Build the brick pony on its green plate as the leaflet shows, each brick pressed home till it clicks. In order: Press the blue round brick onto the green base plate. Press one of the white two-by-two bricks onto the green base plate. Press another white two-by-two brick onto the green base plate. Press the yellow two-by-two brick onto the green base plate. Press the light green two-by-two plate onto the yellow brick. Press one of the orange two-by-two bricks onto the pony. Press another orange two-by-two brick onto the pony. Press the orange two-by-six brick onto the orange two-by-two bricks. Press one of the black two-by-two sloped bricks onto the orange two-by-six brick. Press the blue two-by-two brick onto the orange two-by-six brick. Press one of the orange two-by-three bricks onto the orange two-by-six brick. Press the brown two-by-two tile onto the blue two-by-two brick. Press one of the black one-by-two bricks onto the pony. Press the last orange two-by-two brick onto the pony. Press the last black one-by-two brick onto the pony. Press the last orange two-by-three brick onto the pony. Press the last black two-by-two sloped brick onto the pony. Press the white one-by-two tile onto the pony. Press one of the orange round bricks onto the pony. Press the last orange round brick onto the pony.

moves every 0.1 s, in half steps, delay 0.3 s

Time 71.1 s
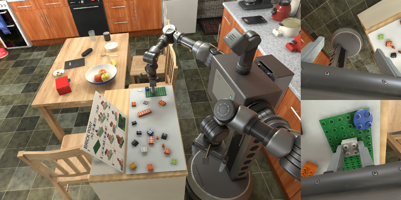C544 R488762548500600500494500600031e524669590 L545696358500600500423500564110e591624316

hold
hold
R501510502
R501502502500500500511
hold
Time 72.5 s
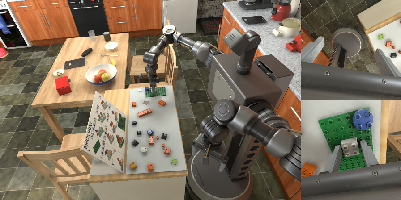C544 R488763548500600500494500600042e524670590 L545696359500600500423500564110e591624316

R489474428e456474455
R482486403e438474431
R481496392
R482500389
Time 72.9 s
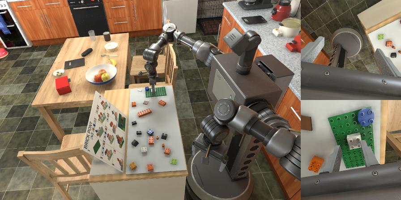C544 R488755544499600500494500600042e523666588 L545696359500600500423500564110e591624316

R483502388
R483502388
R482502389
R481502392
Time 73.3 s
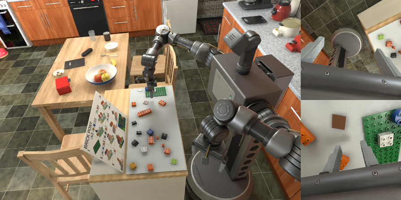C544 R484753523500600501494499600042e510662573 L545697358500600500423500564110e591624316

R483502390e462498399
R485502396e470496403
R484502409
R488502427
